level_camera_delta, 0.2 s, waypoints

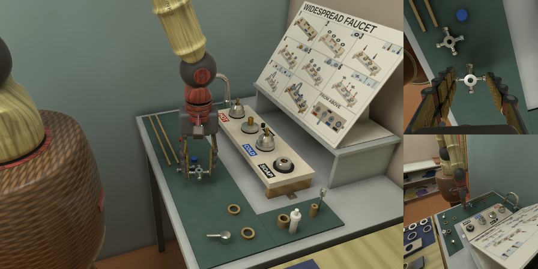R -10 539 656, 0 100 0, 100 0 4, 54. Camera 599, 0 55 84, 100 1 0

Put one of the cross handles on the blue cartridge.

R546470526500534500490
